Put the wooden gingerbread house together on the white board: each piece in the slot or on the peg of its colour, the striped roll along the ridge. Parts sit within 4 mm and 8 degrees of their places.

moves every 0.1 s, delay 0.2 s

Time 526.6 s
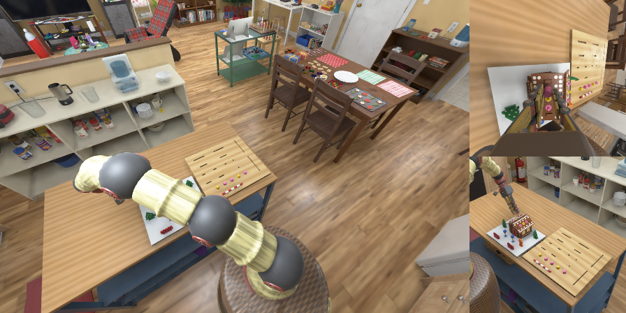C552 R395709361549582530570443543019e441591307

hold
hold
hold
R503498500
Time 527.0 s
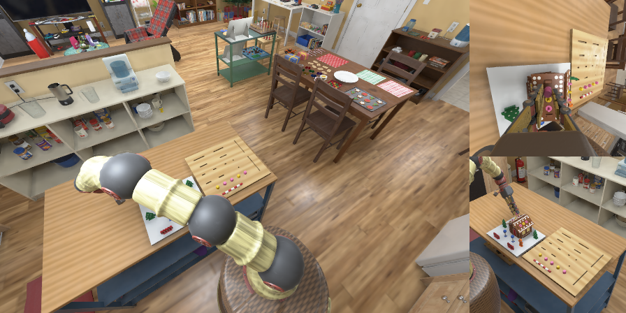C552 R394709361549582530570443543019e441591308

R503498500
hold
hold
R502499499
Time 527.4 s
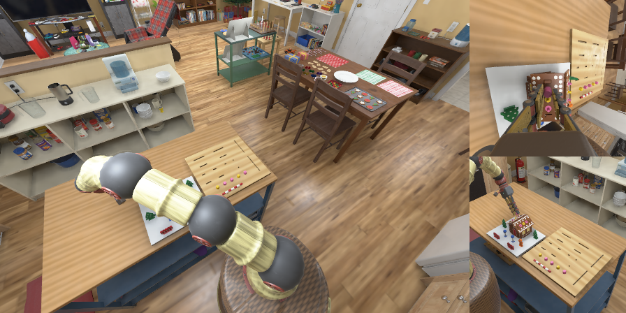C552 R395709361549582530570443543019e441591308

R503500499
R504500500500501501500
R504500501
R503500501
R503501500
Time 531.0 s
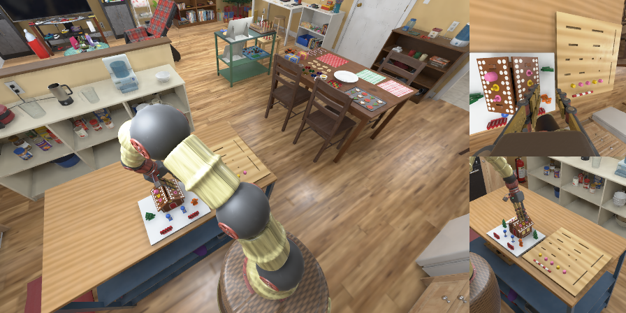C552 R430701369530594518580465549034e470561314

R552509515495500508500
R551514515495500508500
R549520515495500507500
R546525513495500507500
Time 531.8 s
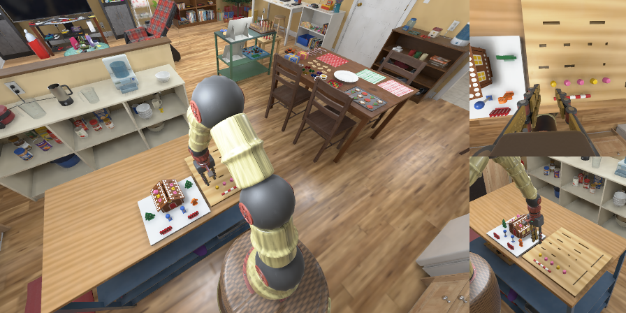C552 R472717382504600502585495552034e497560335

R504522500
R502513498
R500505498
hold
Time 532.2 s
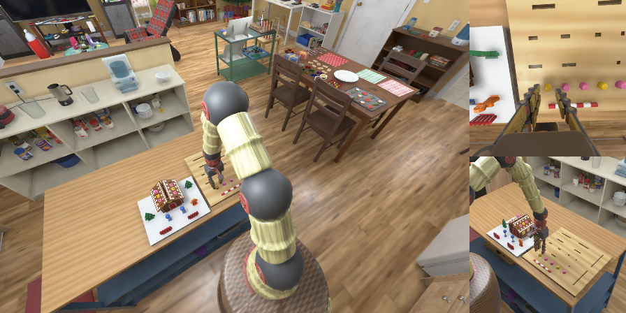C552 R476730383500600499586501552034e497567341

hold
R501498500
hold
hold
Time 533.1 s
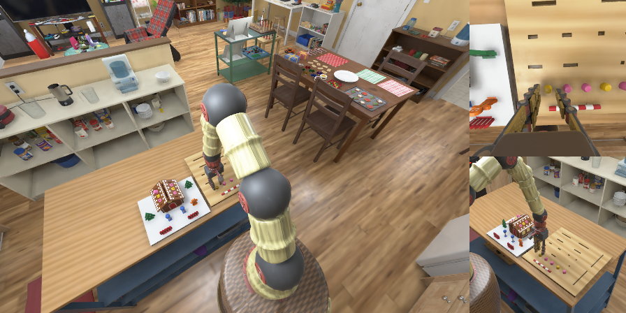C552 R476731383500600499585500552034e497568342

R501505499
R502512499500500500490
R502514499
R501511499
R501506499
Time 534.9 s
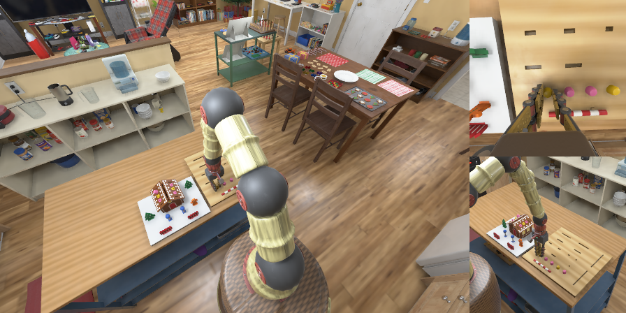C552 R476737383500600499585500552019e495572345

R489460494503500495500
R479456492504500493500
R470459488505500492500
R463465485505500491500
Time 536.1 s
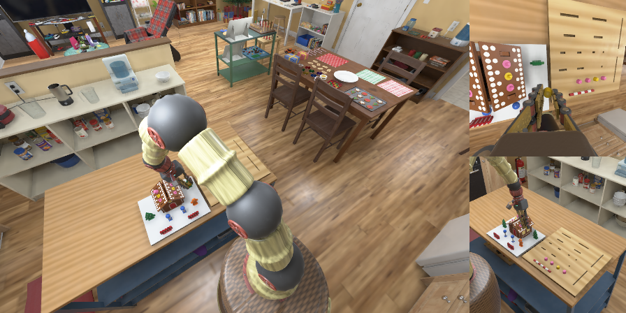C552 R436704368529594517580466549019e471561313

R453493481505500493500
R453495481505500493500
R454498482505500493500
R458502484505499493500
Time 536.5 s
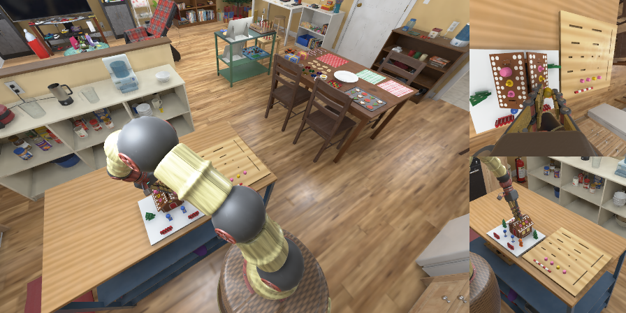C552 R416701360539589523576454546019e456570307

R465506487504499494500
R479513494502500497500
R491517500501500499500
R502515503
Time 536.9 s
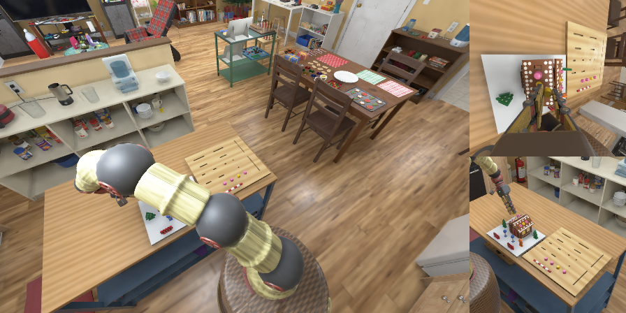C552 R400702354548583529571444543019e447581304

R506510503
R505504501
R502500500500500500500
R501499499
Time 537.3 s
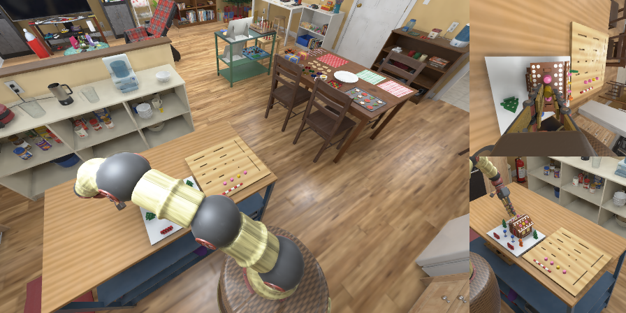C552 R398709355549582530570443543019e443587304

hold
hold
hold
hold
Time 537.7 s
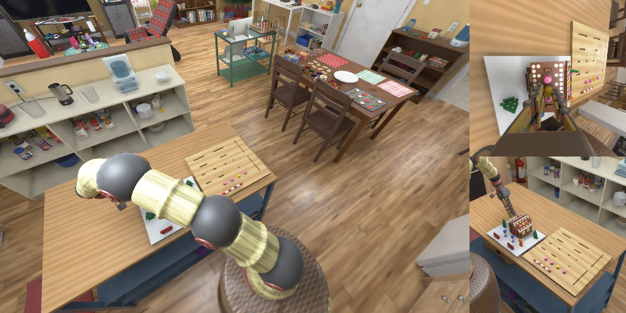C552 R398710355549582530570443543019e443587305

R503498500
hold
hold
hold
R502498501
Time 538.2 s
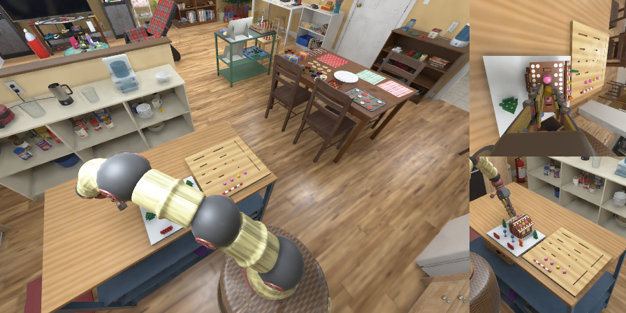C552 R399710355549582529570443543019e443587305

R503499501
R503500501
R503501501
R503501501
R504501501
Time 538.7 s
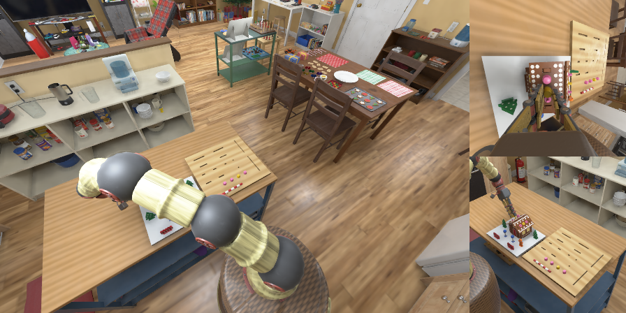C552 R399710355549582529570443543019e443587305

R504501501
R504502501
R505503501
R505504501
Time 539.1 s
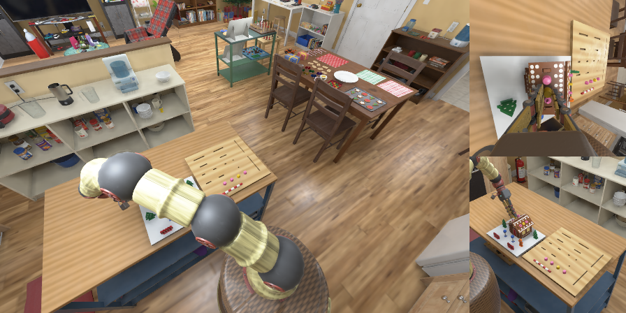C552 R400712356549582529570443543019e443588306

R504502501
hold
hold
R502498500500500500512
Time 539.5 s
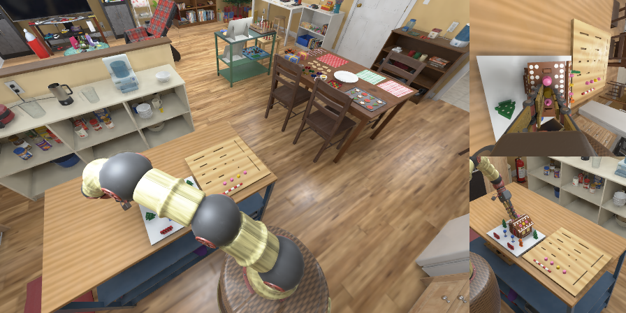C552 R401713356549582529570443543019e443588306

hold
hold
hold
hold
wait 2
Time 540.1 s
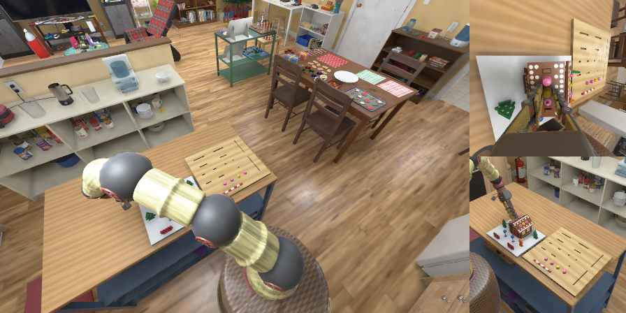C552 R401713356549582529570443543027e443588306

hold
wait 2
R498492498
R495485495
R496477495500500501500
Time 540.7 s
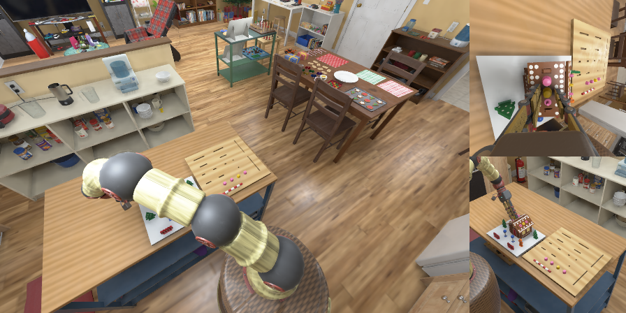C552 R401713356549582529570443543031e443588306

R503474497499500502503
R518475504498500504500
R536481512496500505500
R547487518495500506500
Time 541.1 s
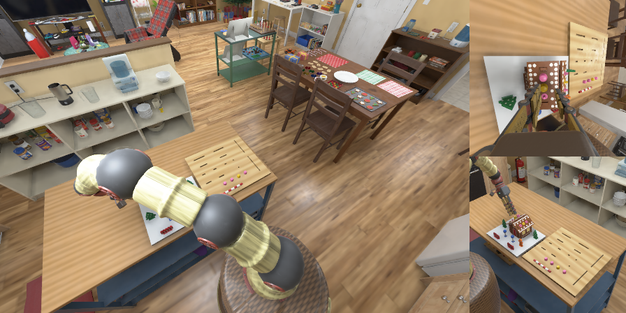C552 R400704355547583529571445543031e446583304

R551492520495500507500
R552497519496501507500
R551498519496501507500
R550499520495500507500
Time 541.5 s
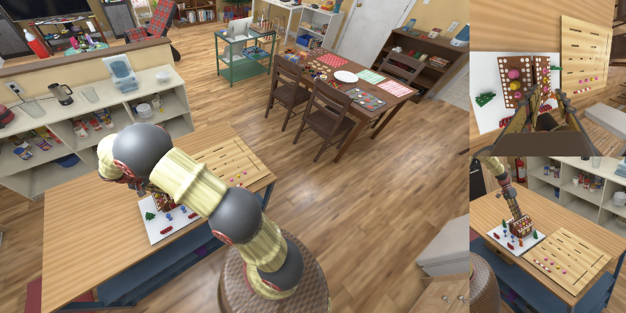C552 R419700362539589523576455547034e459569308

R551500520495500508500
R552502520495500508500
R552503520495500507500
R551504520496500507500
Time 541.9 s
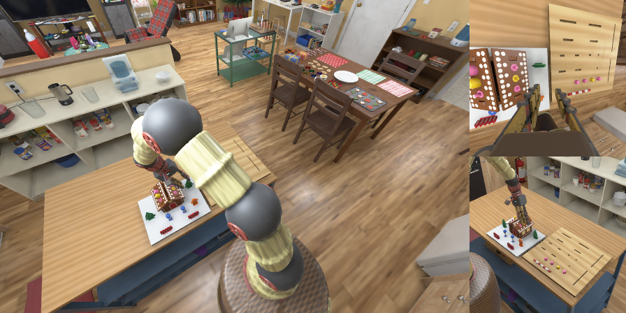C552 R440701371528595517581467549034e475559314

R550507520496500507500
R550510520496500507500
R549514520496500507500
R547519519496500507500
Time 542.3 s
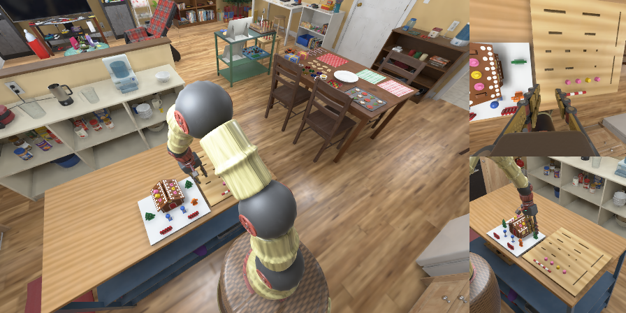C552 R461704379517598510584480551034e489554320

R544524517495500507500
R537531514495500506500
R529535511496500506500
R518534506498500505500
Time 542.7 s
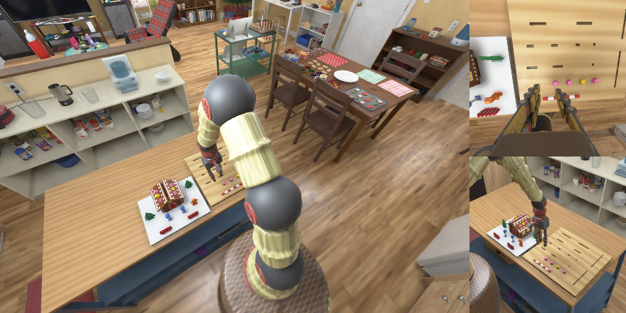C552 R481716388505600502585494552034e502559334

R510529503499500503500
R504521500500500501500
R501513498
R500505498
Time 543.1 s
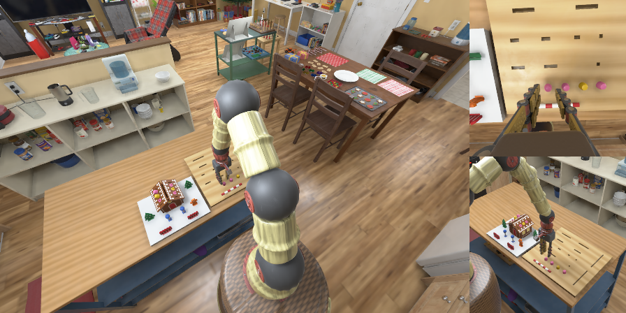C552 R486729389500600499585501552034e504568343

hold
hold
hold
hold
R499499499
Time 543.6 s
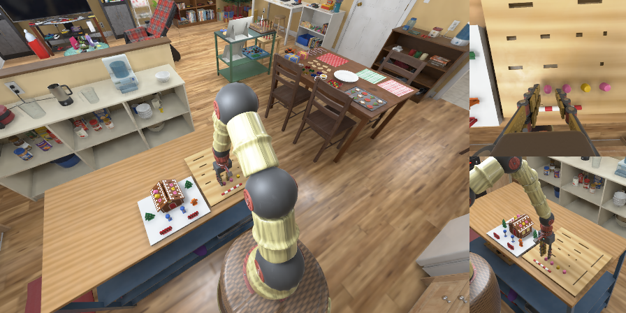C552 R486731389500600500585500552034e504569344

R498499499
hold
hold
hold
R502505498
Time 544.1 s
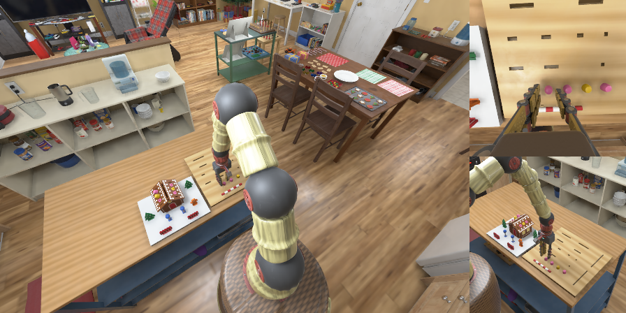C552 R486731389500600500585500552034e504569344

R503511498500500500490
R502514498
R501511499
R501506499
hold
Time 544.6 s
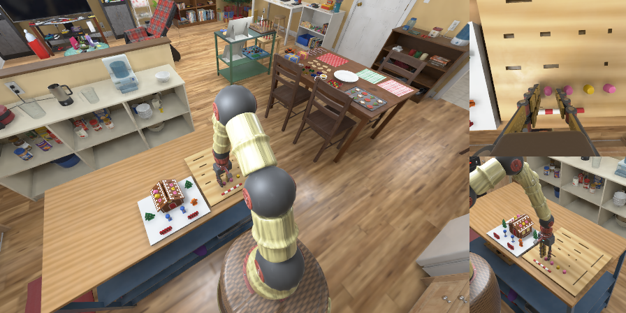C552 R486735389500600499585500552034e503572346

hold
R500498498500500500476
hold
R500499499
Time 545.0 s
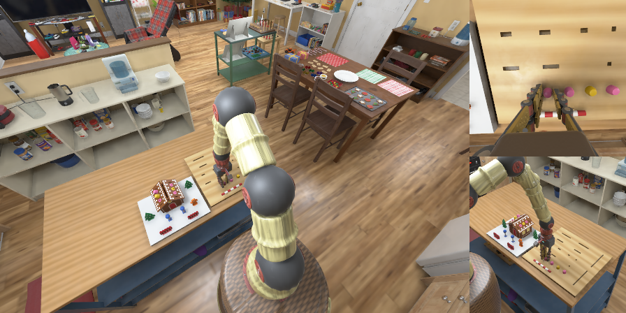C552 R487737389500600500585500552023e503573347

hold
hold
hold
hold
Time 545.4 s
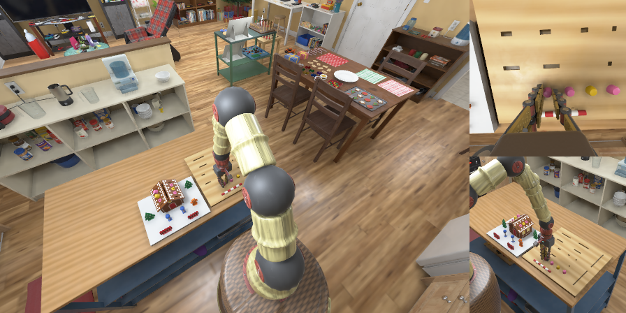C552 R486737389500600499585500552019e503573347

hold
R500491499
R499482499
R495469497502500498500
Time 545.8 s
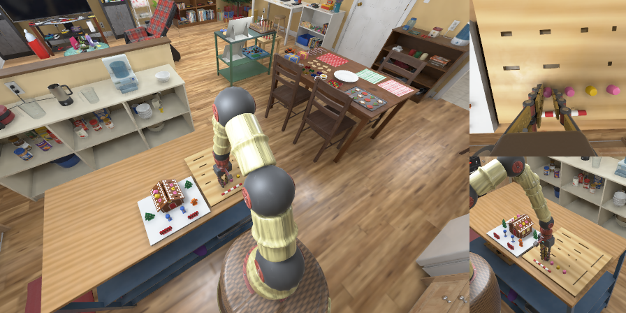C552 R486737389500600499585500552019e503573347

R489461493503500496500
R479458488504500494500
R470460484504500493500
R463466482504500492500
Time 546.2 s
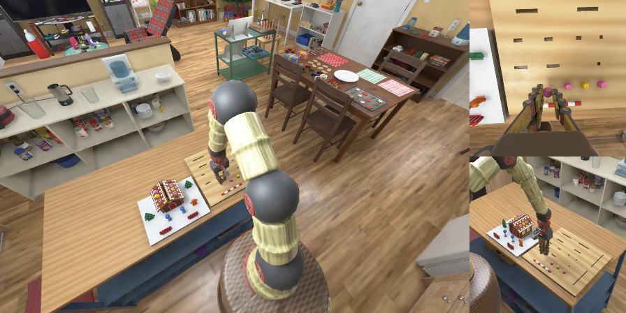C552 R483724387504600503585495552019e502565339

R460472480504500492500
R458478478504500493500
R456481478504500493500
R456484477504500493500
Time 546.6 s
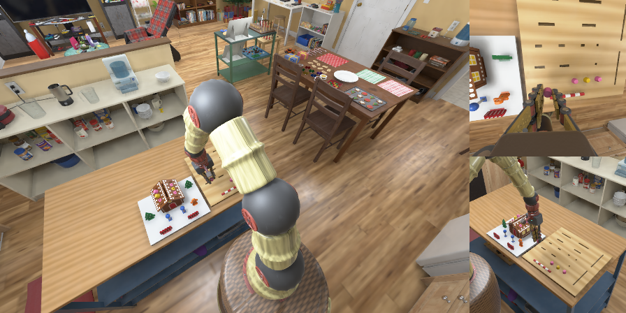C552 R467711380515598510584482551019e494557326

R456487477504500493500
R455490477504500494500
R455491477504500494500
R455492477504500494500
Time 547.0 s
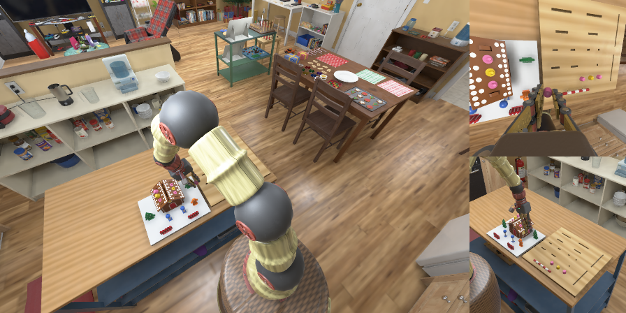C552 R448704371526595516581470550019e482557317

R455493477504500493500
R455494477504500493500
R454494477504500494500
R454496477504500494500
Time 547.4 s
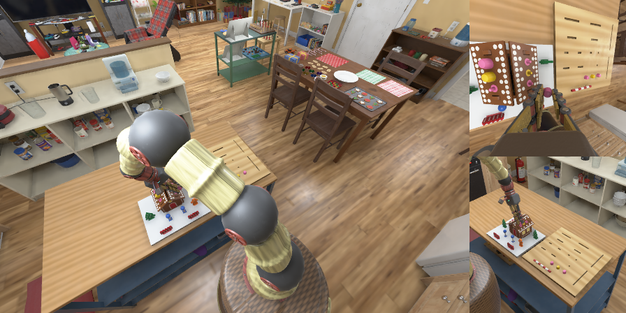C552 R426701360537590522577457547019e465564308

R456499477504500494500
R461503480504500494500
R467507484504500495500
R480513490502500497500
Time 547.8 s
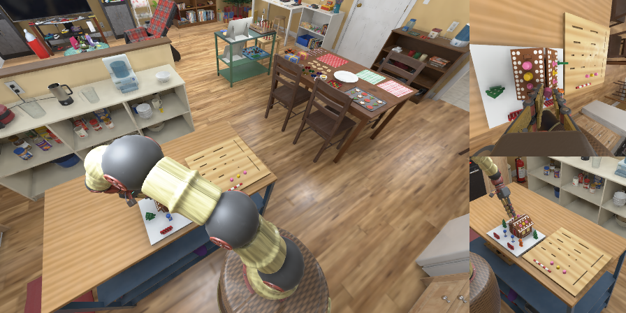C552 R409701352545585527573448544019e454572303

R492517496501499499500
R501515501
R505510503
R505504502500500500500
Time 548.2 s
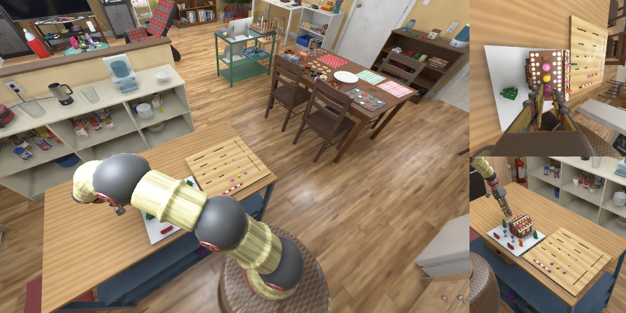C552 R401707348549582530570443543019e446583301

hold
hold
hold
hold
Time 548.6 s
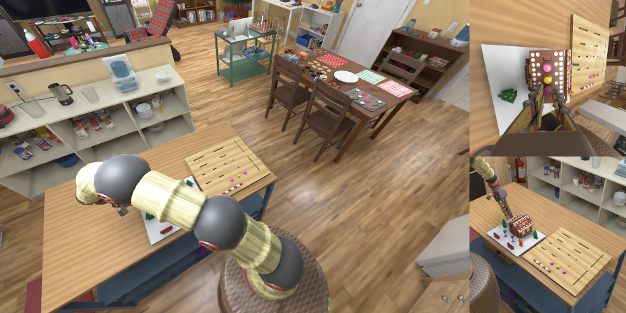C552 R402710349549582530570443543019e444585301

hold
R503498500
R504498501
hold
hold
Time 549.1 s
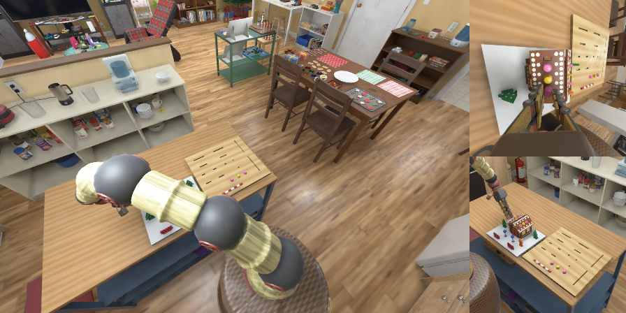C552 R402710349549582530570443543019e445584302

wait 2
R502499500
R503500500
R503501500
R503501501
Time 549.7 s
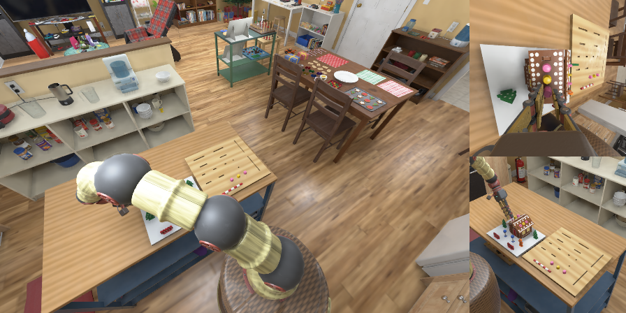C552 R402710349549582530570443543019e445584302

R503501501
R504501501
R504502501
R505503501
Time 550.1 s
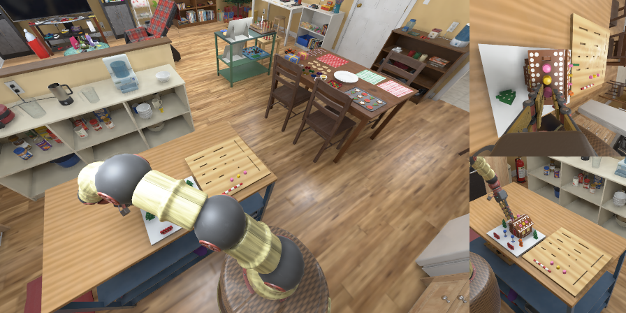C552 R403711350549582530570443543019e445585302

R505503501
R504502501
hold
hold
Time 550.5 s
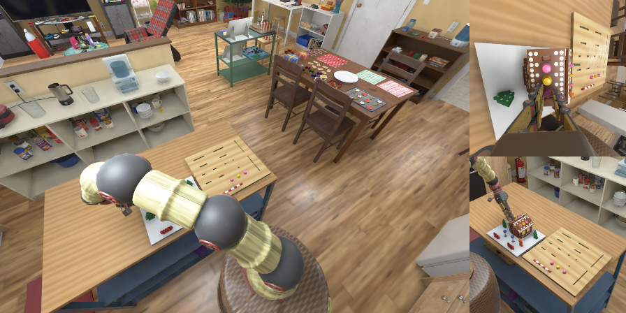C552 R404713350549582530570443543019e445586303

R502498500500501500512
hold
hold
hold
